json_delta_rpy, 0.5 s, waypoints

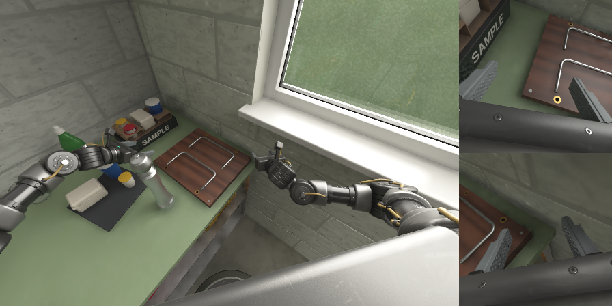R 586 -273 120, 87 -5 -49, -5 -100 0, 71. L 715 250 152, 62 -55 -55, -67 -74 -1, 102. Base. Head -13 49. Camera 131 -17 716, 63 -14 -76, -22 -98 0

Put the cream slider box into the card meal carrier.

{"right": {"position": {"x": -3.4, "y": 0.0, "z": 1.9}, "rotation": {"roll": 0.0, "pitch": -0.3, "yaw": 0.0}}, "left": {"position": {"x": -3.4, "y": 0.4, "z": 2.2}, "rotation": {"roll": 0.0, "pitch": -0.3, "yaw": 0.0}}, "base": {"forward": -12.3, "left": -0.1, "turn_left": 0.7}, "head": {"pan": 0.2, "tilt": 0.0}}
